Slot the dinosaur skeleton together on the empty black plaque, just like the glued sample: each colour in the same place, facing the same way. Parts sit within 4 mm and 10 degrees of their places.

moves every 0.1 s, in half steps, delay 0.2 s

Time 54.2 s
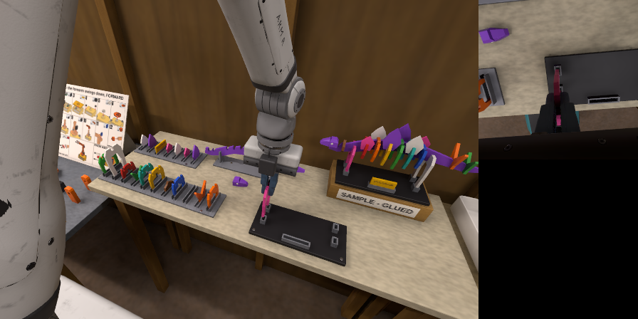C537 R518596345500600500593500462005e482467295

R500500500
R502504501
R503508502
R503510502
R502510501
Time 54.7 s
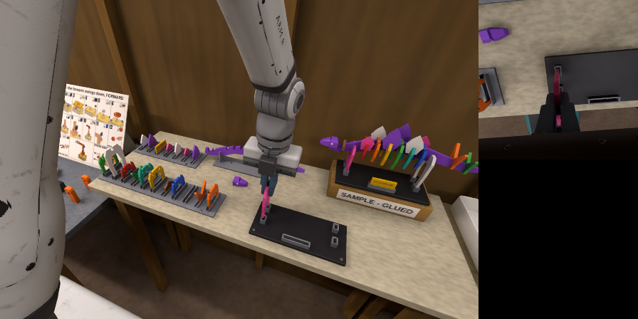C537 R518597345500600500593500462005e483468296

R500512500
R500512500
R500514500
R500514500
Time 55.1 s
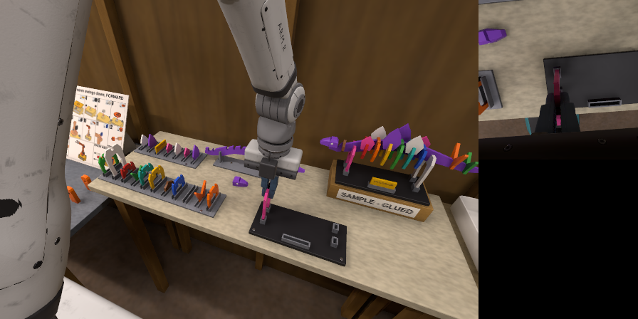C537 R518599345500600500593500462005e484469297

R500510500
R502508501
hold
hold
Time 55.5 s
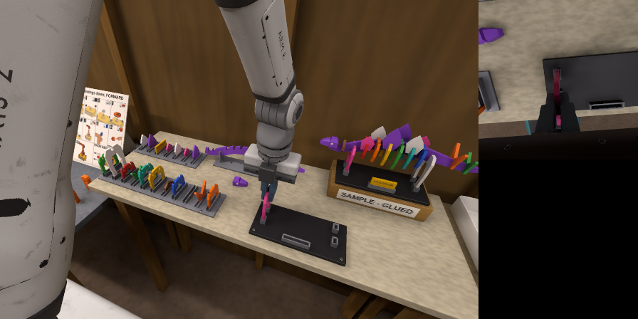C537 R518602345500600501593500462005e485470299

R499502502501500498515
R499502502501500498508
hold
hold
